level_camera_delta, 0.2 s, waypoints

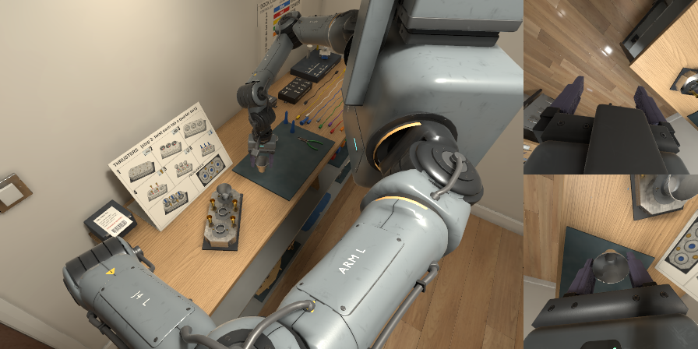R 4 806 788, 0 100 0, -100 0 7, 56. L -220 682 171, 0 100 0, 7 0 100, 94. Base. Camera 951, 0 74 67, 100 0 0

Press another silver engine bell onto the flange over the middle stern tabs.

R476499444501501500490 L500500499500500500500 B500500500
